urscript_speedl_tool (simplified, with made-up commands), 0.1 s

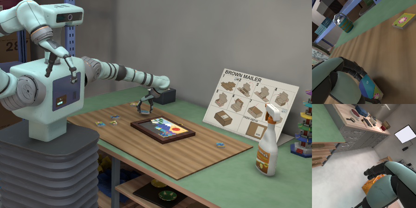R -268 338 1216, 0 100 0, 90 0 -44, 81, tips 13 -10 103, 18 89 104, 3 90 105. L -23 834 2337, 0 100 1, 100 0 -6, 49, tips 13 -10 105, 18 -71 105, 3 -71 105. Base. Camera 874, 2 32 95, 100 -5 0

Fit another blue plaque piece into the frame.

right: speedl(in_tool([0.000, 0.000, 0.000, 0.00, 0.00, 0.00]), a=5)
right: rq_move(0)
right: set_thumb([0.000, 0.000, 0.000])
right: set_index([0.000, 0.000, 0.000])
right: set_middle([0.000, 0.000, 0.000])
left: speedl(in_tool([-0.057, 0.007, -0.030, 0.01, 0.01, -0.71]), a=5)
left: rq_move(147)
left: set_thumb([0.000, 0.000, 0.000])
left: set_index([-0.008, 0.017, -0.008])
left: set_middle([0.000, 0.000, 0.000])
set_base([0.000, 0.000, 0.00])
